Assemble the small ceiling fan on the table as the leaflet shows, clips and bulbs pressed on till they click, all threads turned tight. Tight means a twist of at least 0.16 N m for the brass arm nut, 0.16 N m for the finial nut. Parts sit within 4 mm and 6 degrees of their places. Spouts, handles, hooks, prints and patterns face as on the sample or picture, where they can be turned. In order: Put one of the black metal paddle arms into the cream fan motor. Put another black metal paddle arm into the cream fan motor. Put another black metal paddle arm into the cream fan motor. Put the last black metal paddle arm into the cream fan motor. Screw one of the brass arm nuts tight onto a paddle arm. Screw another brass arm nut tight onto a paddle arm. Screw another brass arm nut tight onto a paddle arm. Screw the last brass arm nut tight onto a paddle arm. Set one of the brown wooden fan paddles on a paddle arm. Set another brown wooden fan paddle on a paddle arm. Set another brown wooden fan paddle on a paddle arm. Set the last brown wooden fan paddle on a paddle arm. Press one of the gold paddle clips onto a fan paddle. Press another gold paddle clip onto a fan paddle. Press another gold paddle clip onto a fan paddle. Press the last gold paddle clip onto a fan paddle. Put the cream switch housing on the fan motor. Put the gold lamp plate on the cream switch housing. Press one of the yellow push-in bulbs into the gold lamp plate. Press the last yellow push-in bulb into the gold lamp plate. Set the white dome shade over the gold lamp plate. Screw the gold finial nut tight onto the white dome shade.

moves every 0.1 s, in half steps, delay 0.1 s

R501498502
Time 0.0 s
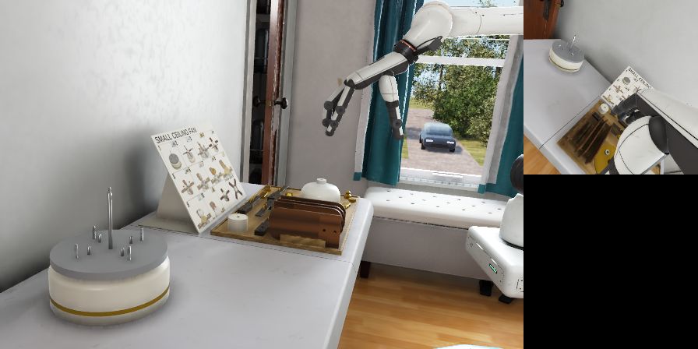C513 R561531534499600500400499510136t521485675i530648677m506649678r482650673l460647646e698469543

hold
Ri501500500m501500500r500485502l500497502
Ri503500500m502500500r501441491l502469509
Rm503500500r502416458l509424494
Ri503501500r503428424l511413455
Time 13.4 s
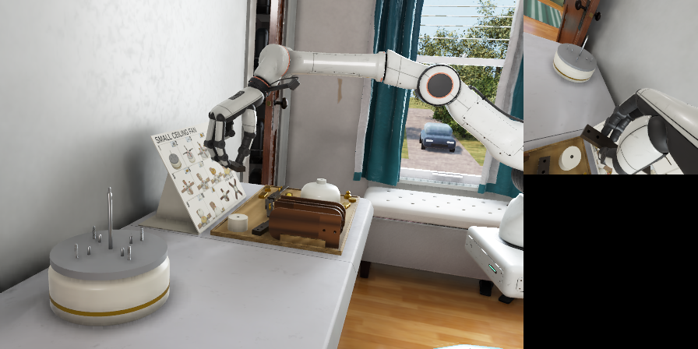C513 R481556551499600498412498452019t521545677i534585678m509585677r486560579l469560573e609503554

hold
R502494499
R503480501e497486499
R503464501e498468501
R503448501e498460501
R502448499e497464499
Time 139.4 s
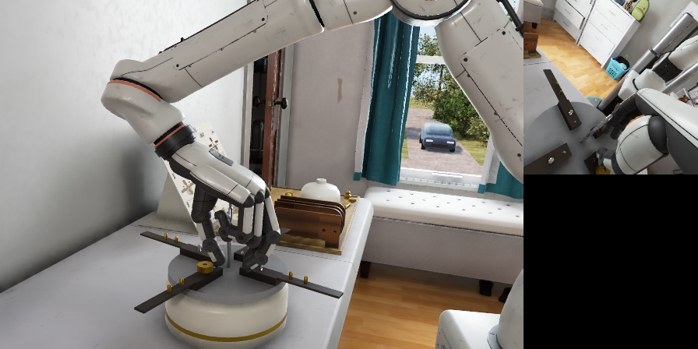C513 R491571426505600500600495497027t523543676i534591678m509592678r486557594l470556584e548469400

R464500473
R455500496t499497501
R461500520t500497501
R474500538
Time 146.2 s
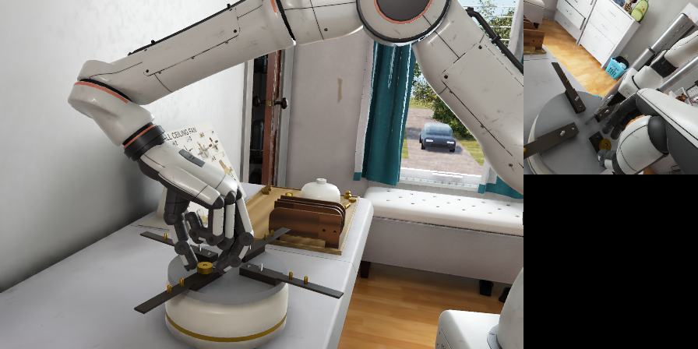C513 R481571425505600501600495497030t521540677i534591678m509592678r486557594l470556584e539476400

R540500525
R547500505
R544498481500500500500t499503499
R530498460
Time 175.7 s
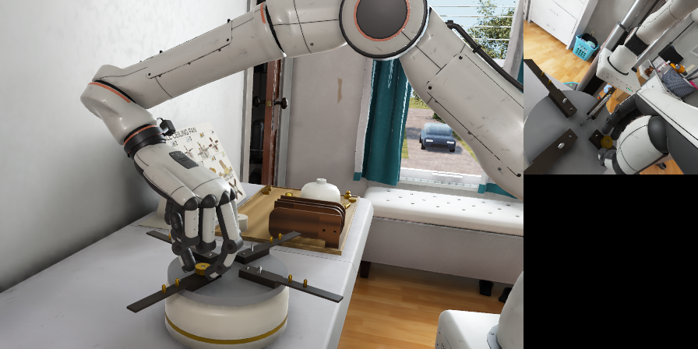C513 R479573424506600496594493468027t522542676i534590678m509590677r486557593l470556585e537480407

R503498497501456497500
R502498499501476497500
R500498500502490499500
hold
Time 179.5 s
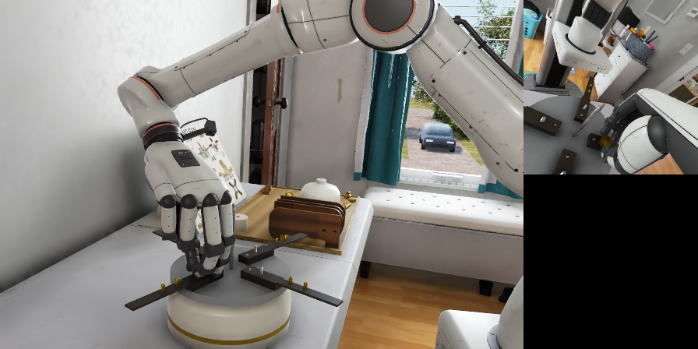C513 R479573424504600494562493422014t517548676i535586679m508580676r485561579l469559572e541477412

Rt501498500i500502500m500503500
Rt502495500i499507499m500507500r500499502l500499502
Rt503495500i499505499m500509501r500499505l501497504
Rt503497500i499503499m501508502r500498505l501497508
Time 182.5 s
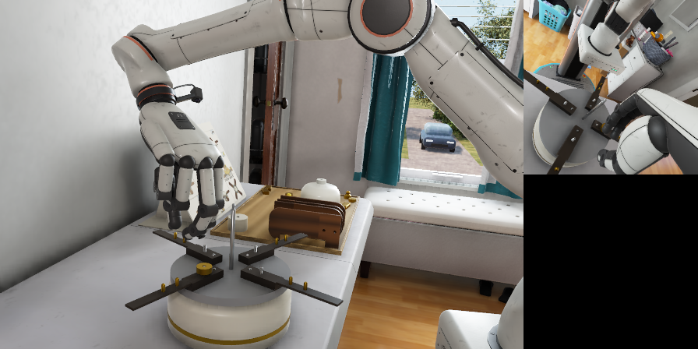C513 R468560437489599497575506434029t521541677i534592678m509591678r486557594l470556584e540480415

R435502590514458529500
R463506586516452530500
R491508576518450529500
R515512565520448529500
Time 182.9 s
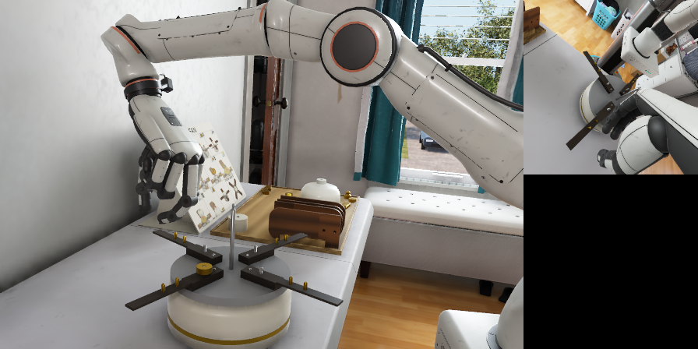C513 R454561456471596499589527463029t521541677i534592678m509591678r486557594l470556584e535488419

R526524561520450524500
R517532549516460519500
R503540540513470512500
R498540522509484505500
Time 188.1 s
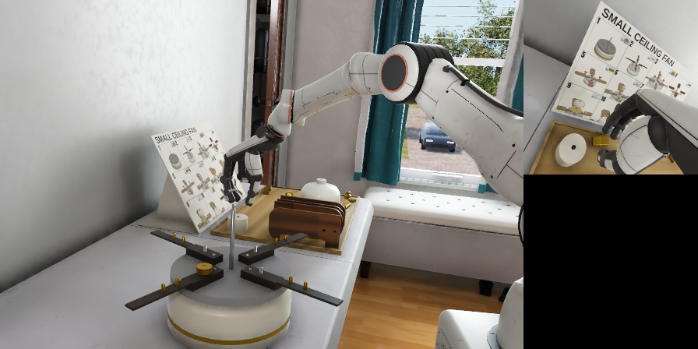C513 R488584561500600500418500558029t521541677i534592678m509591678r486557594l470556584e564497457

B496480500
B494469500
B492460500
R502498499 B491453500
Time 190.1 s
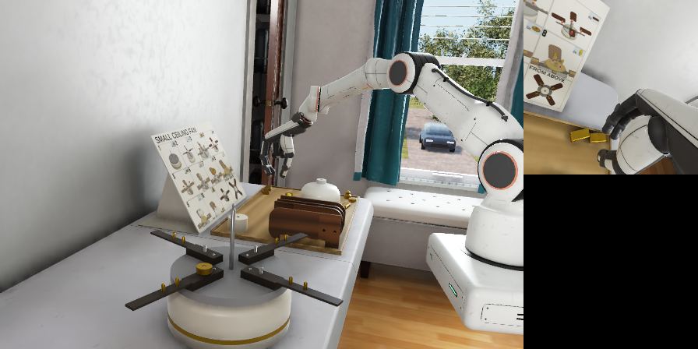C513 R514584649500600500418500558029t521541677i534592678m509591678r486557594l470556584e590496544

hold
hold
hold
hold
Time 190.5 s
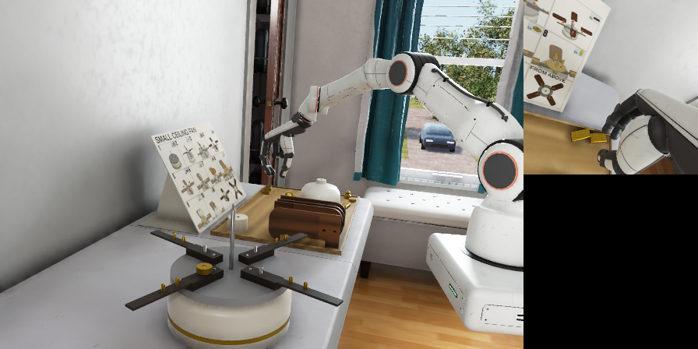C513 R514584649500600500418500558029t521541677i534592678m509591678r486557594l470556584e590497544

R508486488t500499500i500502500m500502500
R518476476
R535474452i500501500
R547484434500498500500
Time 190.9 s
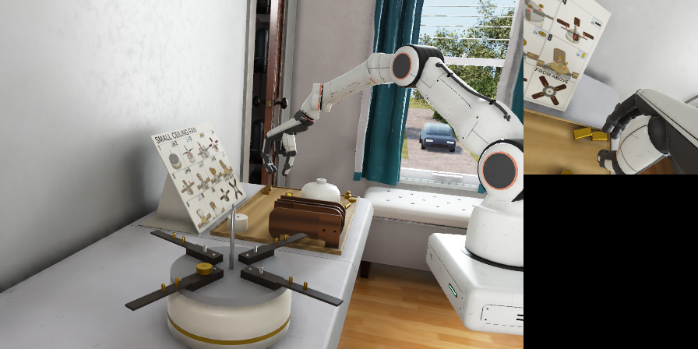C513 R516582645500600501418499558032t521540677i534593678m509593678r486557594l470556584e592492542

R552498426
R548510432
R533518453497500499500
R518518476
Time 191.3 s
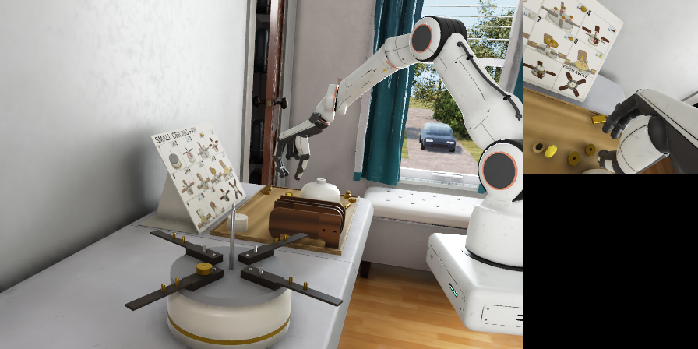C513 R526582631499600501418499557032t521540677i534593678m509593678r486557594l470556584e598477532

R507512491
hold
hold
R492514501499500498500t500501500i500499500m500499500
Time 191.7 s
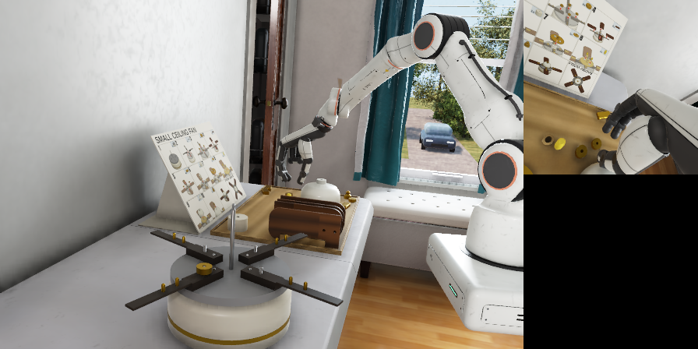C513 R528585629500600500418499557032t521540677i534593678m509593678r486557594l470556584e599476530

R484534502501502497500
R486548501
R494546500
R500538500
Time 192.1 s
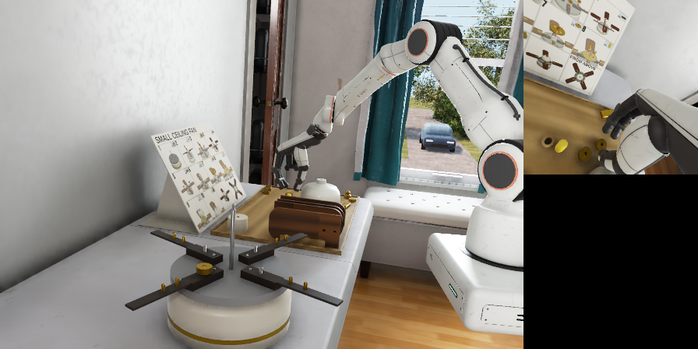C513 R525592630501600500418501558030t521541677i534592678m509592678r486557594l470556584e596479533

R501524497
R501510497
hold
hold
Rt500506500i500495500m500495500
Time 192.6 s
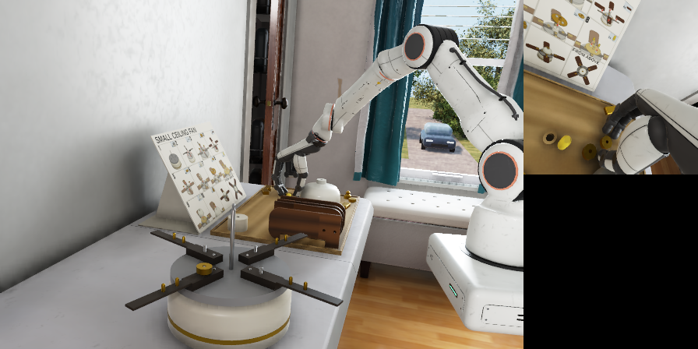C513 R525597630501600501418500558030t521541677i534592678m509592678r486557594l470556584e595481535

hold
Rt500507500i500494500m500495500
Rt500508499i500495500m500495500
Rt501508498i500498499m500498499
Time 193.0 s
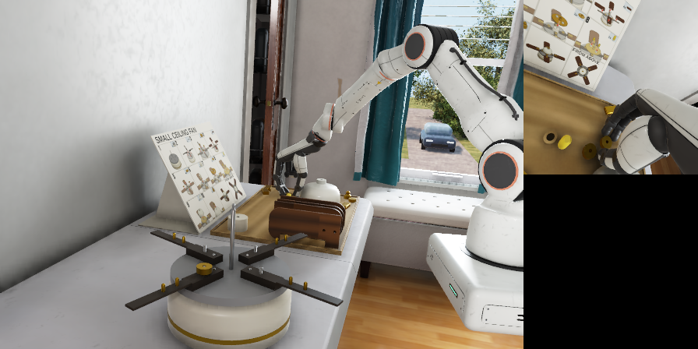C513 R525597630501600500418501558023t521543678i534587678m509587678r486557594l470556584e595481535

Rt501515496i499495498m499495498r500501497l500500498
Rt502520494i499492497m499494497r500500496l501500496
Ri499491498m499493498r500500496l501501496
Rr500500496l501501496
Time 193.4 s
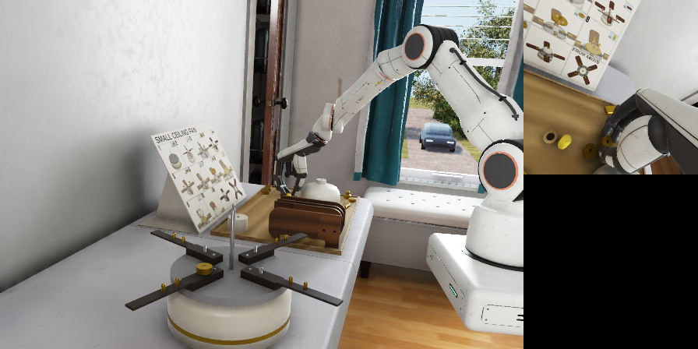C513 R525597630501600500418501558015t521548676i534585678m508584677r486557591l470556581e595481535

Rr500500496l501501496
R499494498m500494497r500501496
R499484498r500501496l500501497
R499466498t501515496i498492497r500501496l500501497
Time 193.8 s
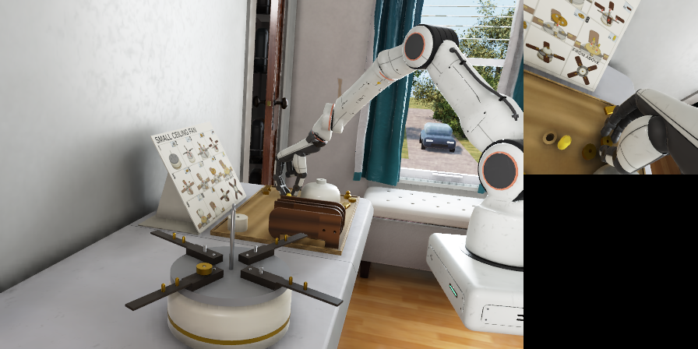C513 R525597630501600501418500558014t522549676i534584678m508583677r486557586l470557577e595481535

R501448497
R502446499t500515496r500501496l500501497
R502456499
R502474499
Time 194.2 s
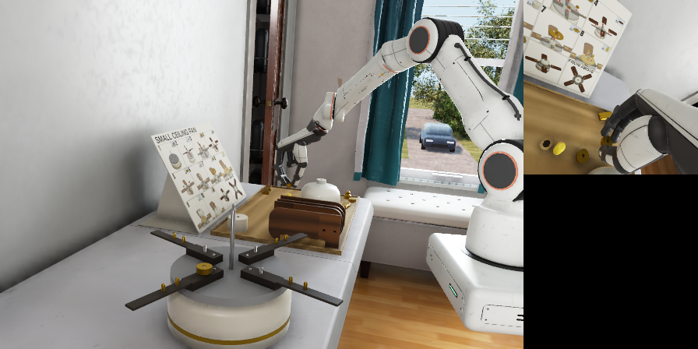C513 R525587630501600501418500558014t522548677i534584678m508583677r486558581l469558573e597478532

R501488497r499502499l500501499
hold
hold
Rr500502499
R500488494500498500500
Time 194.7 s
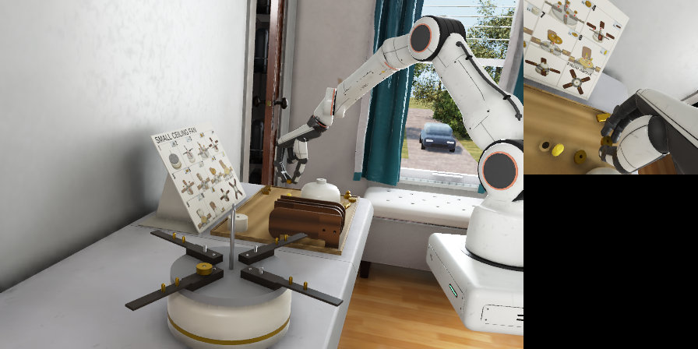C513 R525585630501600501418500558014t521548677i534584678m508583677r486560580l469560572e597477531

R497472486500496500500
R491456461499488498500
R481448424499476496500
R472448395499466496500
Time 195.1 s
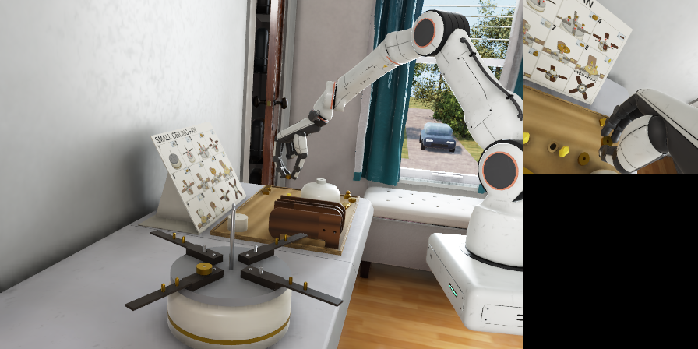C513 R523579624502600501415501552014t521549677i534584678m508583677r486561579l469560572e598474528

R469458379498460494500
R468466369498458494500
R467472367496458495500
R467476367497458497500
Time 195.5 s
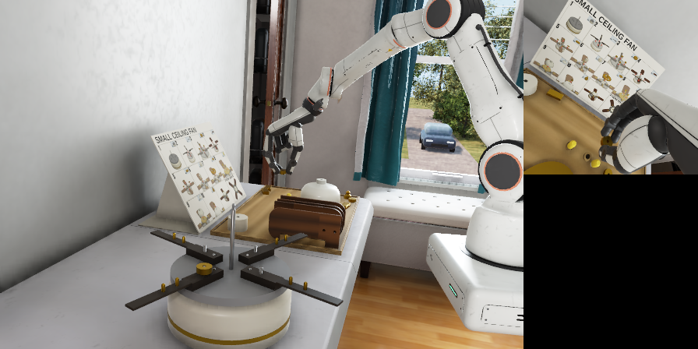C513 R516570598505600502403504526014t521549677i534584678m508583677r486561579l469560572e599465516

R467480367497458497500
R466482365495456498500
R466484365495456498500
R468486369495458498500t499515495m500493497
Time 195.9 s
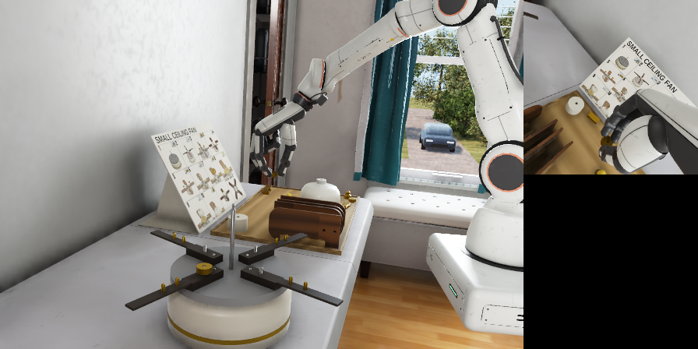C513 R509566570507600503400507494014t521549677i534584678m508583677r486561579l469560572e600460505

R467486367495458498500
R468488364495456498500
R469490368496458500500
R468492364496458500500
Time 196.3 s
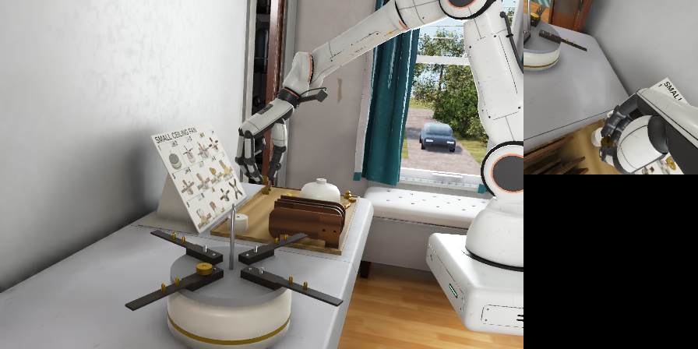C513 R501564542507600505408509463014t521548676i534584678m508583677r486561579l469560572e600457497

R468492364496456500500
R469494368496458500500
R468494369494458502500
R468496369494458502500
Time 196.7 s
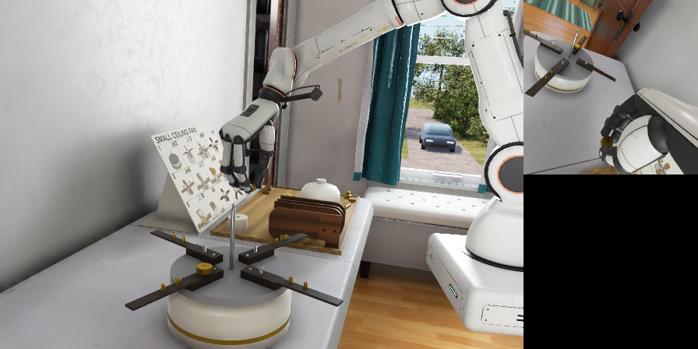C513 R494563513506600506424509436014t520548676i534584678m508583677r486561579l469560572e597457491

R469498366494456502500
R469500366494456502500
R469500366493458503500
R470502370493460503500
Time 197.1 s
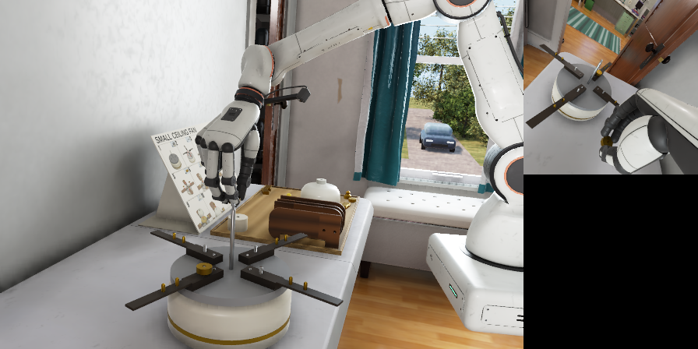C513 R486562485504600506448507415014t520548676i534584678m508583677r486561579l469560572e590459486

R470504370493460503500
R472508380493462503500
R476510396493466503500
R482512421494474502500
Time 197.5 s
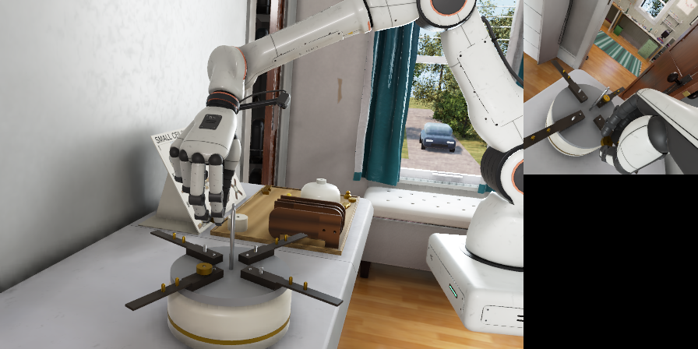C513 R479564458501600503475503403014t520548676i534584678m508583677r486561579l469560572e580463480

R488514453496486501500
R496512478496494501500
R499504492496498501500
hold
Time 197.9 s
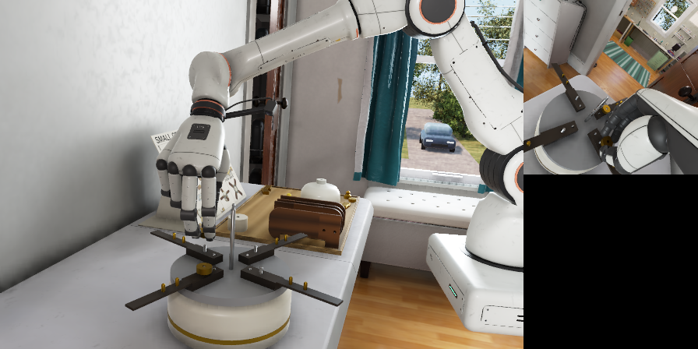C513 R477567448500600502485502401014t520548676i534584678m508583677r486561579l469560572e574467477

hold
hold
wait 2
R502498506
Rt500514496i498491497
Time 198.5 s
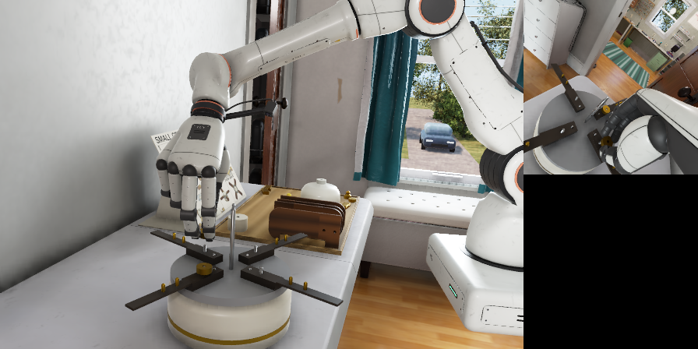C513 R477567448500600501485501401014t520548676i534584678m508583677r486561579l469560572e573468477

hold
hold
R505508491498500501500
R507516486
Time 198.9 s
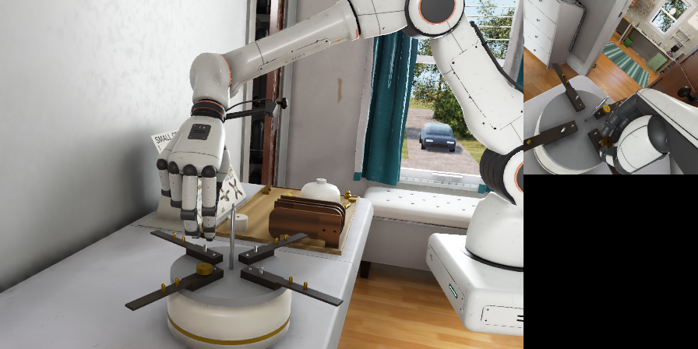C513 R477567449500600501485501401014t520548677i534583678m508583677r486561579l469560572e573468477

R505520490499500503500
R503516497
R503508501
hold
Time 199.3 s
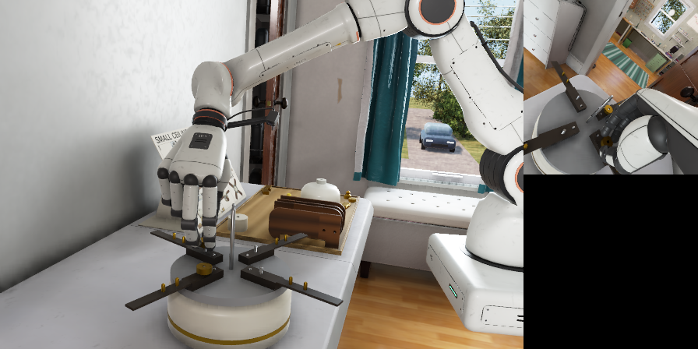C513 R477571447499600500485500401014t520548677i534583678m508583677r486561579l469560572e573468477

hold
R503502501500502500500
R503508501500508500500
R503506501500528500500
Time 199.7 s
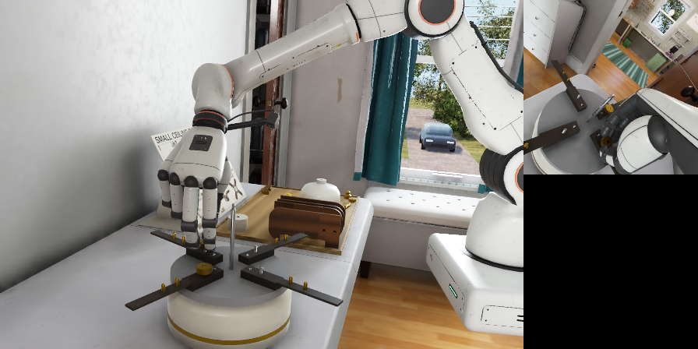C513 R477571447499600500485500401014t520548677i534583678m508583677r486561579l469560572e573468477

R503504501500548500500
R504504500500564500500
R504502500502568499500
R504502500503552501500
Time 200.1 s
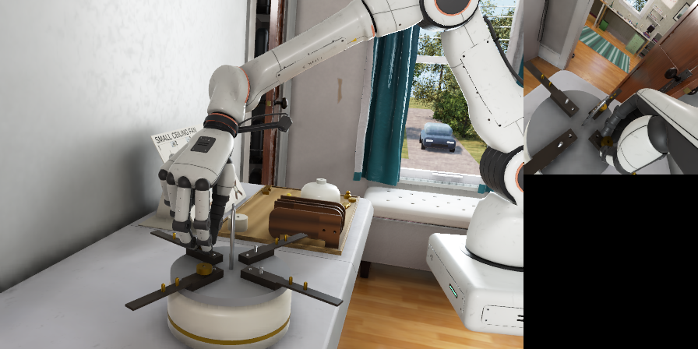C513 R477572446500600499454499411014t520548677i534583677m508583676r486561579l469560572e581463476

R504502500501534502500
R503502501501516502500
hold
hold
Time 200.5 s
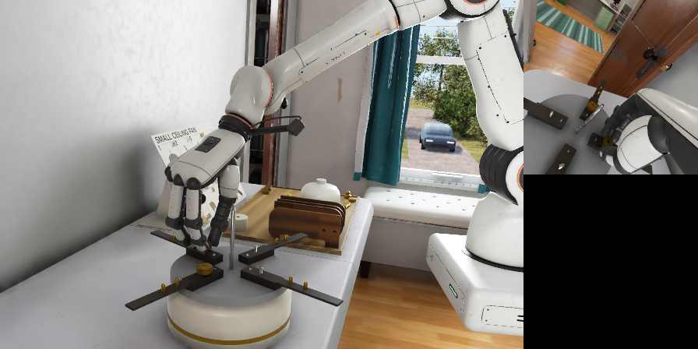C513 R477572446499600500432500427014t520548677i534583677m508583677r486561579l469560572e587459474

R503500501t501511497i498494498m500494498
R503498501t500504499i499498499m500498499
Rt500499500i500501500m500501500
R503498501500498500500t500499500i500501500m500501500
R502496499496484501500t500498500i500502500m500502500
R499494498494470502500t500498500i500502500m500502500
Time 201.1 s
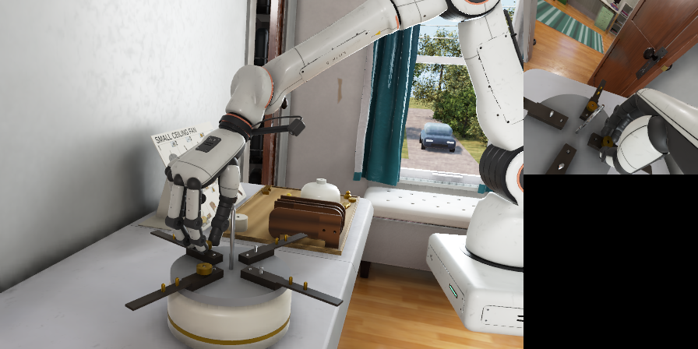C513 R477571446499600500432500427017t520546677i534585678m508585677r486561579l469560572e588459474

R497492499494462502500t500495500i500505500m500505500r500499502l500499502
R499494496494462502500t501495499i500505500m500505500
R510496483494476502500m501504500r500497508l501497507
R521498466t502498500m501502501r500498505l501498504
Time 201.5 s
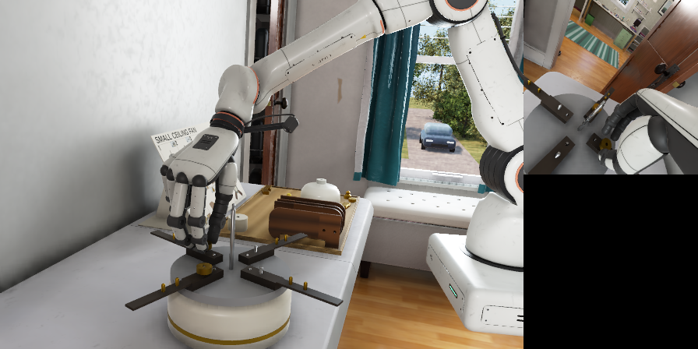C513 R477571445498600497453496412027t520541677i534589677m508590677r486560581l468559573e582462476

R510496455i500501501r500498509l501498508
R489498455t502504500r500499507
R467500472r500499506l501499506
R457498493t499505499
